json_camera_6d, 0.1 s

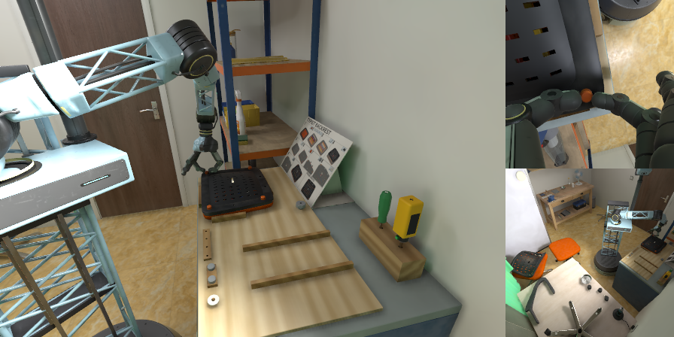R -227 16 1231, -5 96 27, -100 -6 6, 13, tips 0 -23 157, 30 100 174, 0 13 160, -30 104 172. Base. Camera 588, -5 -90 -43
{"arm": {"position": [-0.227, 0.016, 1.231], "rotation": [-0.079, 0.264, -0.961, -0.996, -0.065, 0.064], "gripper": 0.013, "thumb": [0.000, -0.023, 0.157], "index": [0.030, 0.100, 0.174], "middle": [0.000, 0.013, 0.160], "ring": [-0.030, 0.104, 0.172]}, "base": [0.000, 0.000, 0.000]}

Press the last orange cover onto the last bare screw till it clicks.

{"arm": {"position": [-0.228, 0.016, 1.232], "rotation": [-0.079, 0.265, -0.961, -0.996, -0.065, 0.064], "gripper": 0.021, "thumb": [0.000, -0.029, 0.157], "index": [0.030, 0.107, 0.170], "middle": [0.000, 0.020, 0.160], "ring": [-0.030, 0.109, 0.170]}, "base": [0.000, 0.000, 0.000]}
